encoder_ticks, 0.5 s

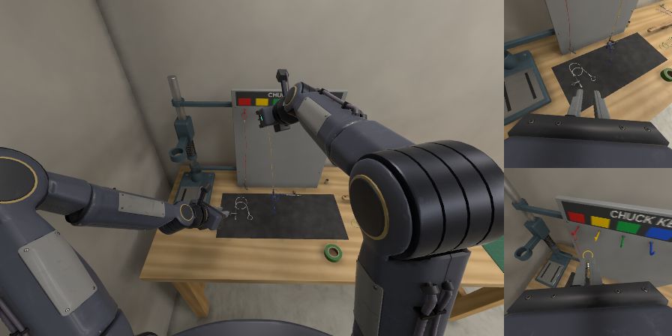R joints -54 35 -51 80 33 31 147, 642 -42 439, 72 32 -62, 40 -92 -1, 5. L joints 12 31 18 127 7 -12 131, 481 103 176, 57 -40 -72, -57 -82 0, 20. Torso joints 574. Base. Head 0 44. Camera 55 1 793, 72 0 -69, 0 -100 0
1438,2448,1473,2958,2425,2404,3717,5,2190,2400,2248,3490,2130,1913,3538,20,574,0,0,2048,2049,2544

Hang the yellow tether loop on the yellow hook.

1467,2446,1570,3048,2473,2085,3703,0,2189,2400,2248,3490,2130,1913,3538,20,574,0,0,2048,2049,2543
